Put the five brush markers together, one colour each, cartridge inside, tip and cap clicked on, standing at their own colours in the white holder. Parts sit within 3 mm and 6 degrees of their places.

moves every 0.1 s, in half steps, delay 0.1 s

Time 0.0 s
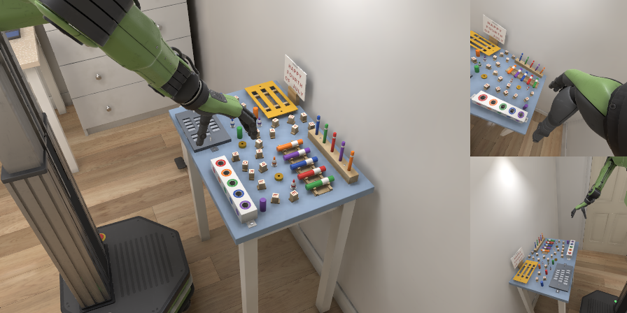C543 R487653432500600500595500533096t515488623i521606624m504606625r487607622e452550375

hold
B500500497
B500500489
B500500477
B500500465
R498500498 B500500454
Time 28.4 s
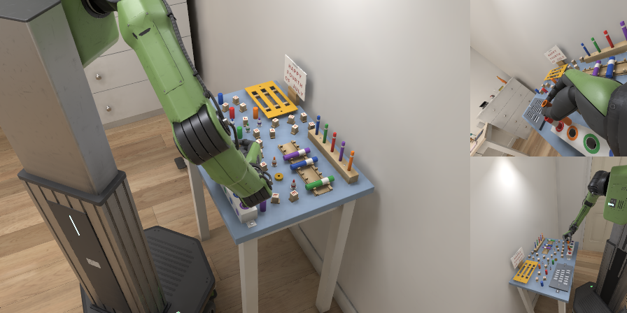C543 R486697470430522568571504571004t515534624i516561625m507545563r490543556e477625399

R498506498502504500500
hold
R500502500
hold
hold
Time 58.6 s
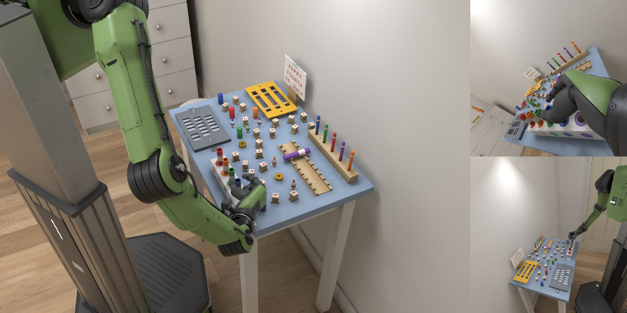C543 R495705447457521588590505543014t515526625i515565626m507544563r490542556e460635384

R561514575461516512500m499500505r500499506
R557522570460524508500i500500499m499500504
R552526562460530504500m500500502r500499504
R548526554462534500500m500500502
R544522550464536499500m500500502r500500501
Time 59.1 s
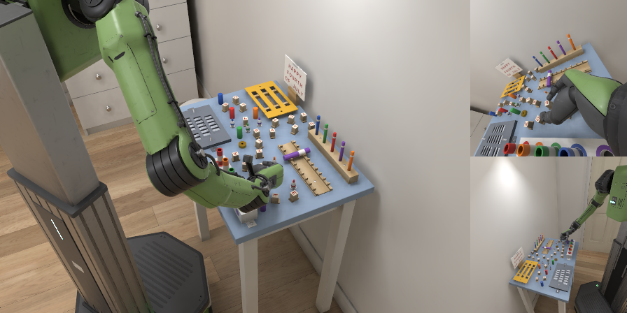C543 R508708464465544583593526526018t515524625i515569625m506543571r490540565e469629383

R542518546466538499500m500500502
R542514544466540497500m500500502
R540514542464540497500
R540510540464540501500
R540508540464540505500
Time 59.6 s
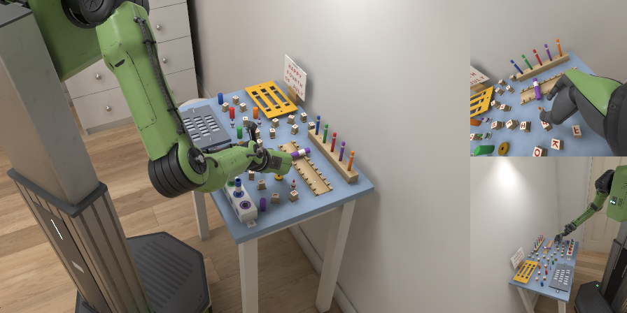C543 R520714476492568573596526486018t515524625i515570625m506543574r490540566e467638390

R544504540464540509500
R548502540461540514500
R552500540459542522500
R556498542457542530500
R556498540458542538500
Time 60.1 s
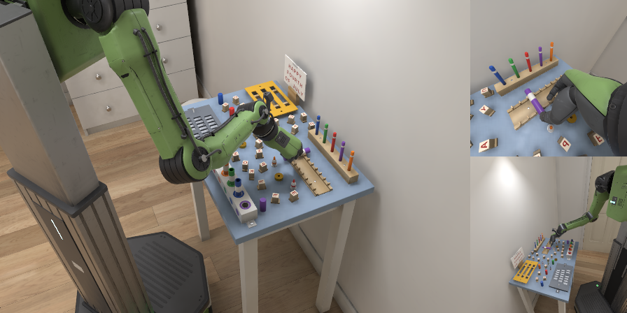C543 R532715485506588546581522446018t515524625i515570625m506543574r490540566e467655415

R556498538460540544500
R551500530468536543500
R545502524476532539500
R533508513485526531500
R524512509491522524500
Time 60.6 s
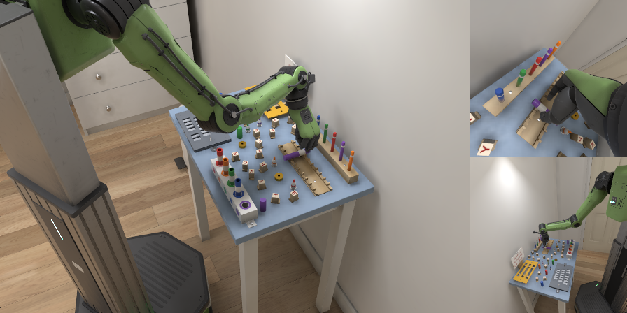C543 R544716494484597518550524417018t515524625i515570625m506543574r490540566e485652456

R512522502495514514500
R506530498500506506500
R500530496502500502500
R500520498
R500510500
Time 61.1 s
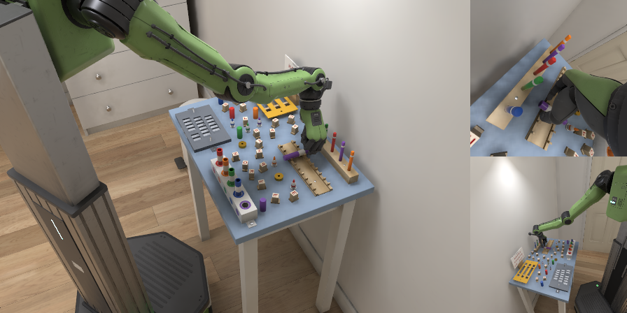C543 R547722495474595517538526411018t515524625i515570625m506543574r490540566e492643470

R500504500
hold
hold
R500508498500500500500t500506500i500496500
R500514498502500500500
R500512500i500496500
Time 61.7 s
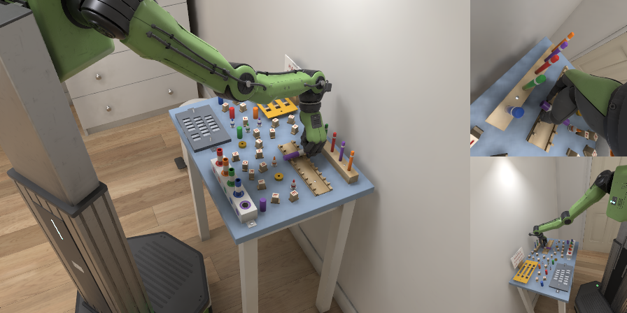C543 R547724495474595517538527412016t515525625i515569625m506543574r490540566e493642470

Rt500505500i500496500
Rt500504500i500496500
Rt500505500i501496500
Rt500500499i501495500
Ri500497500
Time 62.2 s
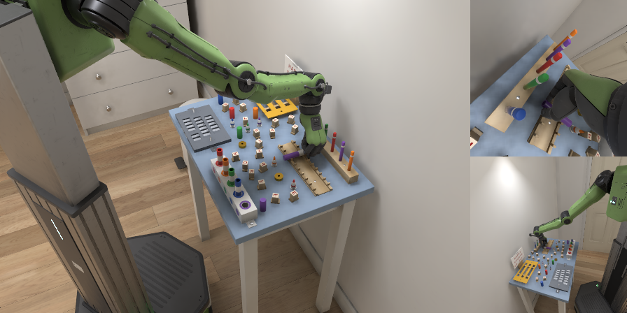C543 R547725495474595518538527412006t515532625i515563625m506543574r490540566e493642471

Rt500506498i500496498m500500499r500500499
R500496500t501513497i501492497m500500497r500500497
R500478502498500498500t502517496i502488496
R498458500496498496500t501515496m500500497r500500497
R494452496500490488500i502487496m500500497r500500497
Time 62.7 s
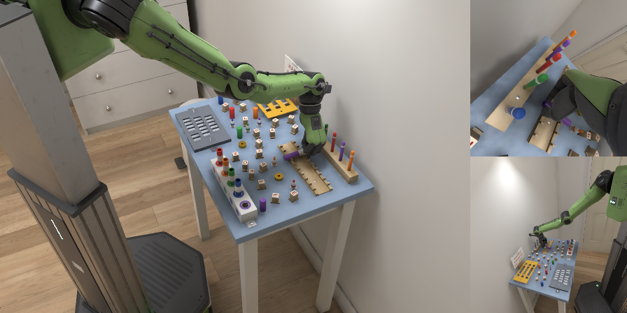C543 R547724495474595518538527412004t515534624i516562625m506543572r490540564e493643470

R488458490505482480500t501513496m500500497
R481462485509474474500m500500497r500500497
R475462483513472469500
R469464481520466463500m500500497r500501497
R465466475526460457500
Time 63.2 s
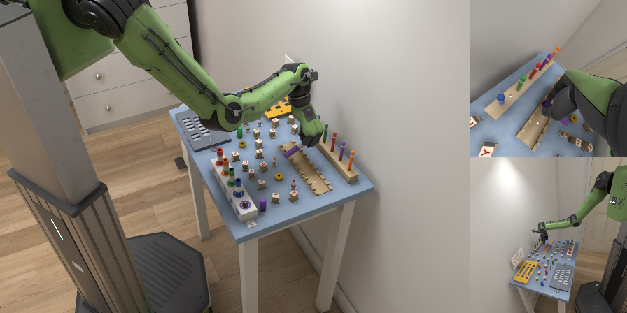C543 R544713493489597520557522421003t515534624i516562625m507544568r490540559e483654450

R459468468532456453500m500500497r500501498
R455472464538452455500
R455476462542450464500
R459482464541450476500m500501498r500501499
R465488467537452487500
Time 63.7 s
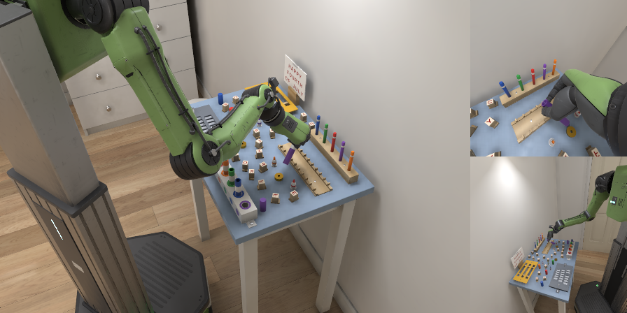C543 R536704485511587547588514455003t515534624i516562625m507544564r490541557e472650409

R469492469534452497500
R473494467532452503500
R473494465530452509500
R473496463528454511500
R470496457527456513500
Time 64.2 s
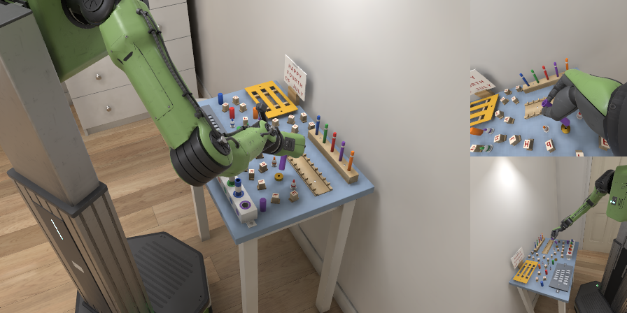C543 R527702477487569571598519500004t515534624i516562625m507545563r490542556e480626387

R468496451530460511500
R462494440534464509500
R455494430538468506500
R445492420540472502500
R439490413540478498500
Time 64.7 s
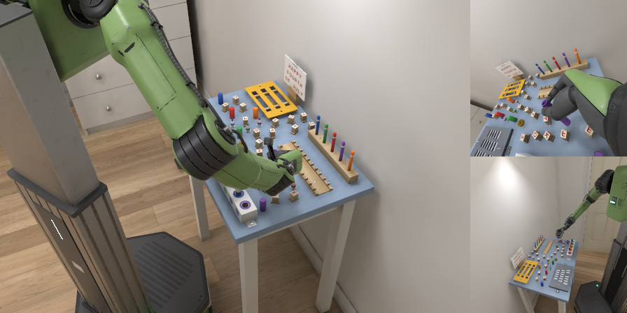C543 R518700463456546577590522538004t515534624i516562625m507545563r490542556e481620384

R434490407540484496500
R430490409536488495500
R431492417530494495500
R445496436520498497500
R469502467510502498500
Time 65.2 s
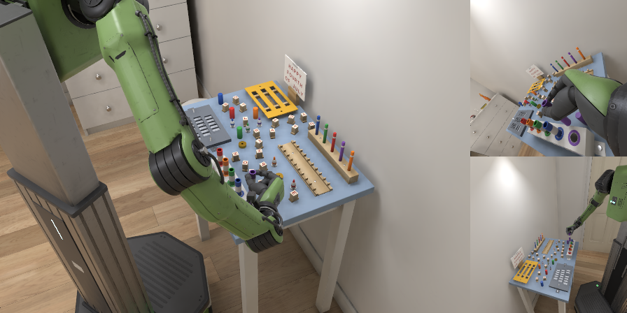C543 R501698440447523582584504554004t515534624i515562625m507545563r490542556e469628383

R490504492504502500500
R500504502502502500500
R500502502
hold
R500502500500500500500
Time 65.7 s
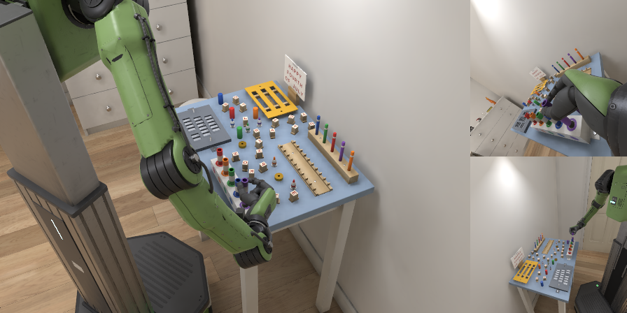C543 R498699436449519584585501552004t515534624i515562625m507545563r490542556e465631383

R500502500
hold
R500500502
hold
R498502500500500498500
R498506500498500496500
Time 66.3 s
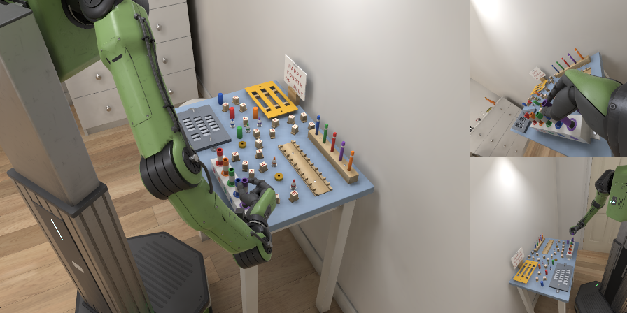C543 R498699436449519584585501552004t515534624i515562625m507545563r490542556e465631383

R498508500498502494500
R498508500498502496500
hold
R500504500500502500500
R500506500
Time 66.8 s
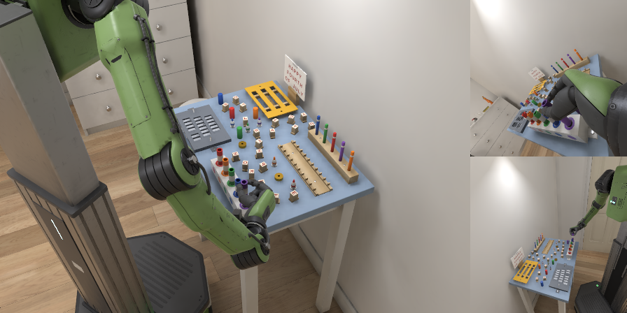C543 R497700436450521584586499551004t515534624i515562625m507545563r490542556e464632383

R500510500500504500500
R498510500500504500500
hold
hold
hold
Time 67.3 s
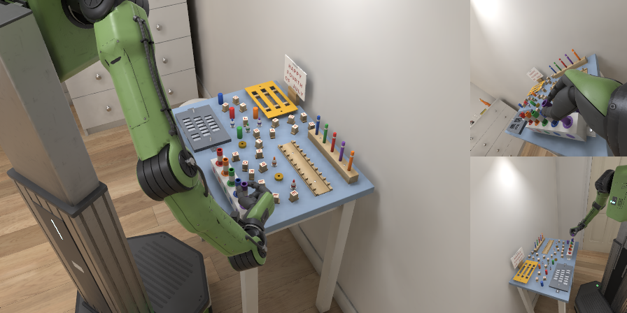C543 R497702435453521586588499548004t515534624i515562625m507545563r490542556e463633384

R500518500500508500500
R498536498500516500500
R496540498500518500500
R496532500500514500500
hold
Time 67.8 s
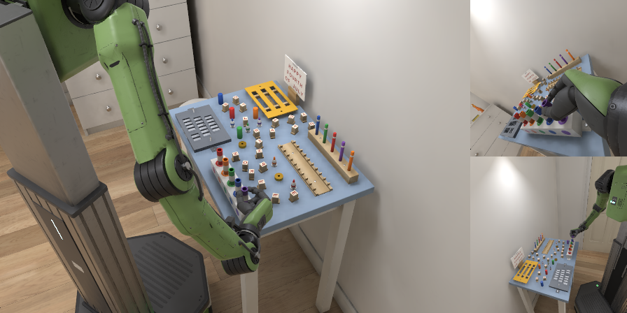C543 R497708435460521589591499541004t515534624i515562625m507545563r490542556e460638388

R500506502
R500500500498500500500
hold
hold
Rt501509497i501489496r500501500
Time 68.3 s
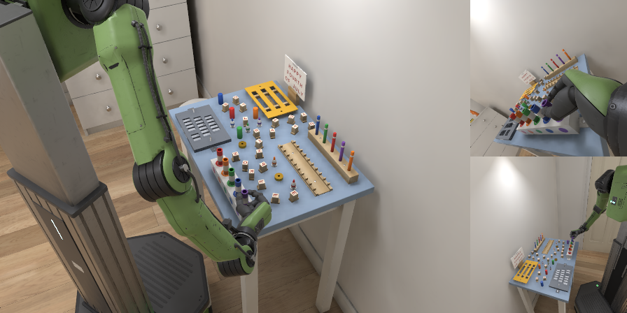C543 R497710435463521590592499538004t515534624i516562625m507545563r490542556e459640389

R500498500t500503499i500496499r500501500
R500496500500498500500t500499500i500501500r500499500
R500490500498496502500t500499500i500503500r500499500
R502476500494488504500t500497500i500504500
R504464502492482506500t500496500i500504500
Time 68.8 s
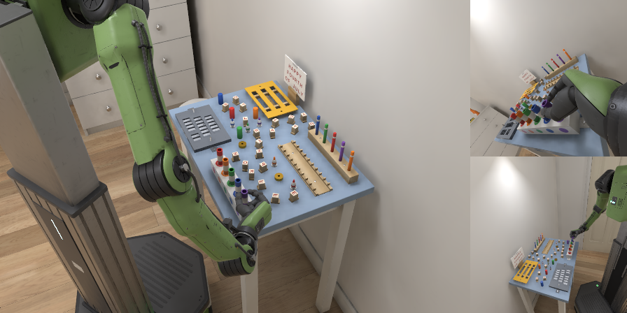C543 R497709435462522590592500539007t515532624i515564625m507545563r490542556e460639388

R502470502494486504500t500493500i500505500m500499505r500499504
R500488502498494502500t500494500i500503500m500498507r500498506
Rm500498508r500499508
Rm500500506
R500498500m500500502r500500504
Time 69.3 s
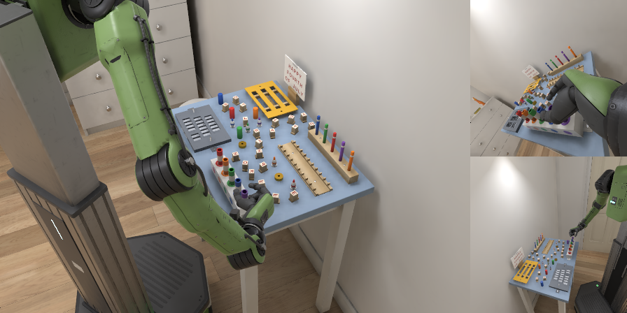C543 R497704435454524585588504547016t515525624i515569625m507543569r490540562e463632383

R500490500m500500502e500490500
R500476500m499501502e500476500
R500458500e502460498
R498446500e504450498
R498440500m500500501e504446496
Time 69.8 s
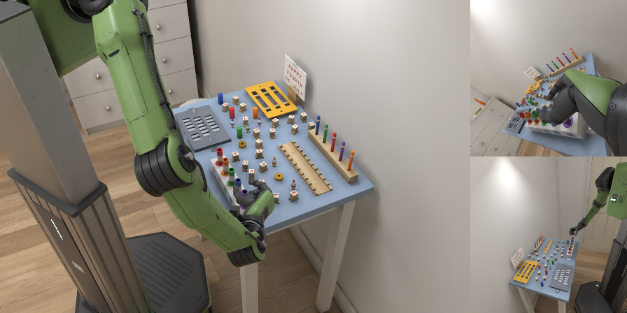C543 R497700435453524585588504547017t515525624i515569625m506543573r490540566e463628383

R500442500e504448498
R500446500e502450498
R500450500e500452500
R498454502e498454500
R498464502e496462502
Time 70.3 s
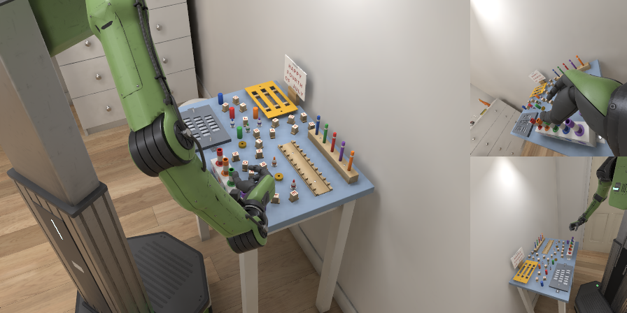C543 R497686435452524585587504548017t515525624i515569625m506543574r490540566e464615383

hold
R500496500
hold
hold
hold
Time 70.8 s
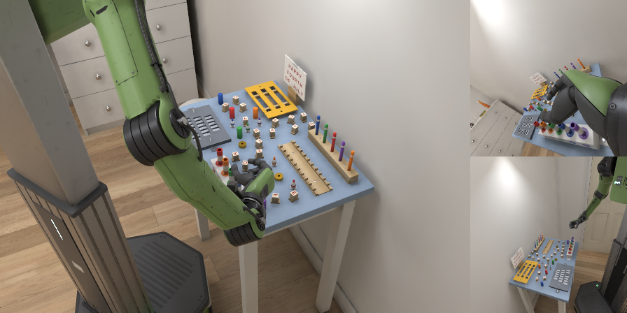C543 R497682435454524585588504547017t515525624i515569625m506543574r490540566e463610383

hold
Rt500497501i500505501m500500503
Rt500486502i500513502m499502518
Rt500474501i504526501m498521540
Rt500469498i506526499m498554545
Rt500477496i505520497m500554530
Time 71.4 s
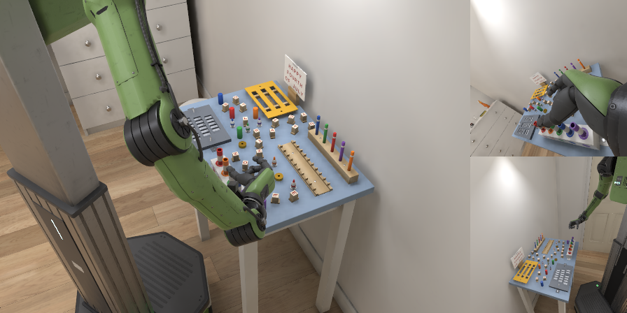C543 R497682435453524585588504547051t515505626i517590627m505553606r490540566e463610383

Ri505512497m502539510
Rt500495499m502518501
hold
hold
hold
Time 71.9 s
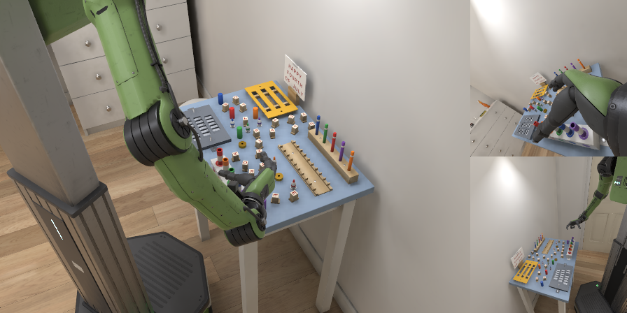C543 R497681435453524585588504547096t515488623i524606624m506606626r490540566e463610383

Rm500501499
R500500502t500508501i500494501m500497499
R514506513494502498500t500516501i500484501m500489499
R529512525486502493500t500515501i500484501m500488500
R547520538479504487500t500513500i500487500m500487500
R556524546475506485500t500514500i500487500m500487500
R562526553473508483500t500515500i500488500m500488500
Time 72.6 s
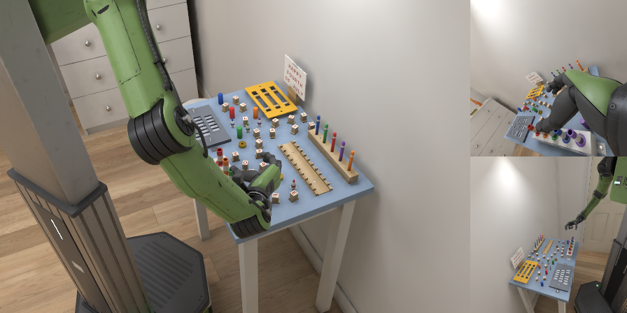C543 R502684440456533583589503546071t515505624i524589625m506593625r490540566e466609383

R562526555471510483500t500514500i500488500m500488500
R562526555469512481500t500510500i500488500m500488500
R562524555469514481500t500509500i500488500m500488500
R562522555469516481500t500508500i500495500m500488500
R562522555469518481500t500502500i500495500m500495500
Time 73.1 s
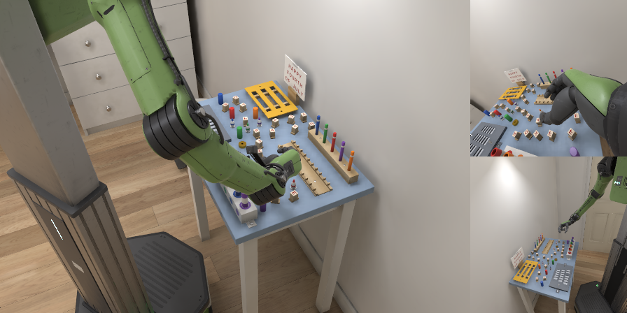C543 R518691453470559575593499537033t515524624i524569625m506573625r490540566e471609386

R562520555467518479500t500503500m500495500
R560516554467520479500m500499500
R560514554465522481500t501511497i499495498m500495498r500500498
R560512552465522483500t500503500i500498500m500499500r499500500
R562512555465522485500t501508498i500496499m500496499r500500499
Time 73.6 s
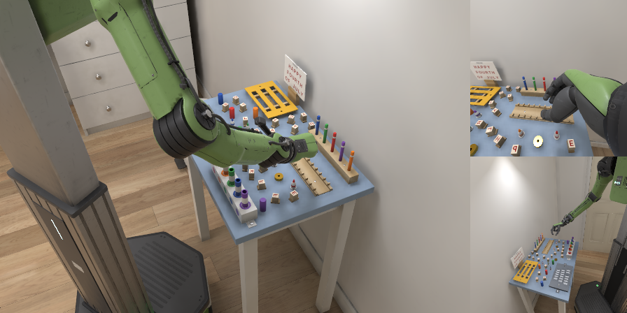C543 R533696466491579560597492525021t515529624i524564625m506566625r490540566e473615393

R564510557462520488500t500497501i500502501m500501501r500500501
R566508559458520492500t500496501i500503501
R570504559458518498500
R572502559458516506500
R574498557459514512500
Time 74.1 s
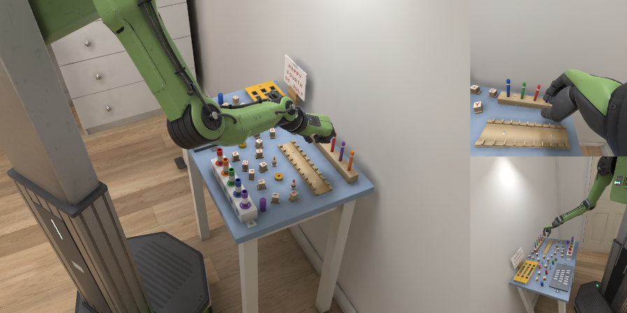C543 R551700480510596527599487510018t515531624i523564626m506564625r490540566e476628415

R566494551465510515500
R556492540473504515500
R535498521486500509500
R516504507
R500506496500498500500
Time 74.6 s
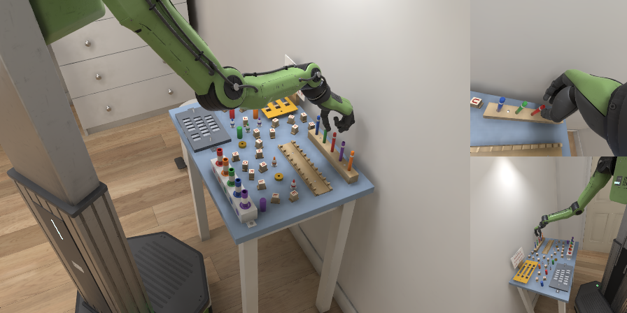C543 R565700492500600500600500505019t515530624i523564626m506565625r490540566e486629444

R500502498
hold
hold
R498514500500496500500t500504500i500495500m500497500
R498528500500494500500t500505500i500494500m500496500
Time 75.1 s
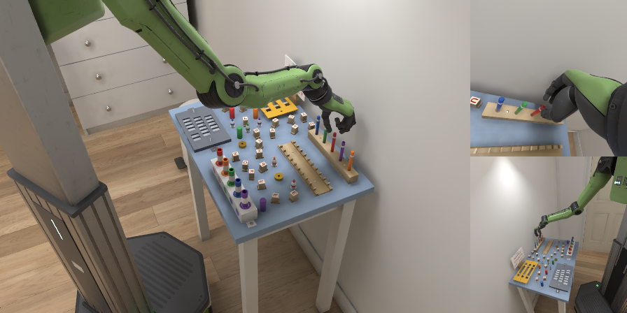C543 R566701492500600500600500506019t515530624i523564626m506565625r490540566e486629445

R498528500500494500500t500505500i500493499m500496500
R500518502500496500500t500505500i500493499m500496500
Rt500504500i500494500m500496500
R500502500t500505500m500495500
Rt499505500i500496500m500495500
